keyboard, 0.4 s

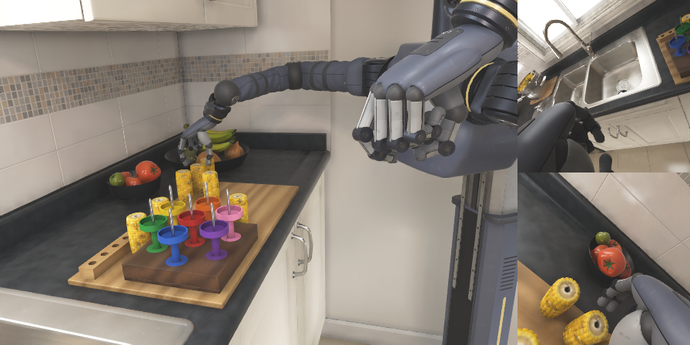R -201 330 1168, 0 100 0, -97 0 23, 52, tips 15 14 124, 24 80 125, 6 80 125, -10 40 66, -21 39 60. L 145 130 402, 0 100 0, 100 0 9, 6, tips 17 -32 106, 18 -63 108, 7 -43 74, -10 -40 66, -22 -39 60. Base. Camera 437, -2 31 95, 100 6 0

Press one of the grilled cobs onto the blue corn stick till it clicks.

R> a1 f27 L> x1
